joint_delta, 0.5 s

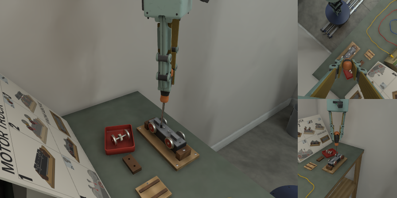R joints 36 31 97 1 53 19, 655 -442 227, 0 2 -100, 82 57 1, 32. Torso joints 120. Camera 976 -64 477, -48 -69 -54, -82 57 0

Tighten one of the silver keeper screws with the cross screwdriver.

R502496508503487961468
